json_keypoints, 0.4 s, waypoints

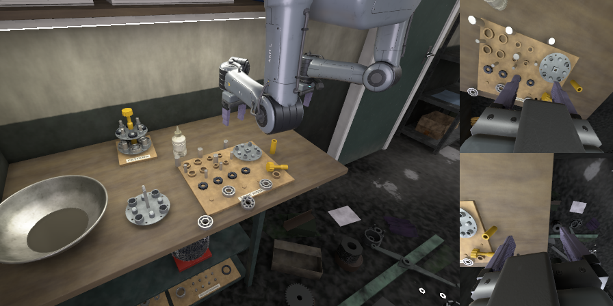R 274 -281 1001, 0 0 -100, 0 -100 0, 94. L 314 108 1034, 5 0 -100, 0 -100 0, 68. Base. Camera -345 695 1519, 60 -53 -60, -63 -77 4
{"right": {"points": [273.7, -281.2, 1121.3, 273.5, -224.0, 1001.3, 273.6, -338.0, 1001.2]}, "left": {"points": [308.8, 108.1, 1154.1, 314.3, 63.9, 1034.3, 314.5, 151.9, 1034.2]}, "base": [0.0, 0.0, 0.000]}

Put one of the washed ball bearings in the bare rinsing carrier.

{"right": {"points": [273.6, -281.0, 1121.3, 273.6, -224.0, 1001.3, 273.6, -338.0, 1001.3]}, "left": {"points": [240.8, 170.6, 1128.4, 248.5, 126.6, 1008.7, 247.9, 214.5, 1008.6]}, "base": [-0.1, 0.0, 0.000]}
